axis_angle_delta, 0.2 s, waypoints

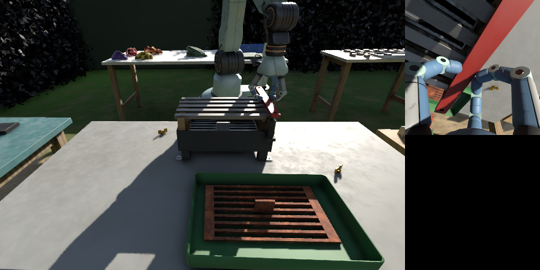R 338 61 191, 0 0 -100, 13 99 0, 19, tips 0 -26 134, 7 11 129, -6 11 128. Base. Camera 996 -228 451, -86 8 -50, 10 99 -2

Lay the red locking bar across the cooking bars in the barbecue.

position: 0.0 0.0 -0.3; rotation: -0.95 0.31 0.02 0.1; gripper: 0.4; thumb: 0.0 2.1 -1.3; index: -0.8 -1.4 -1.1; middle: 0.7 -1.3 -0.9
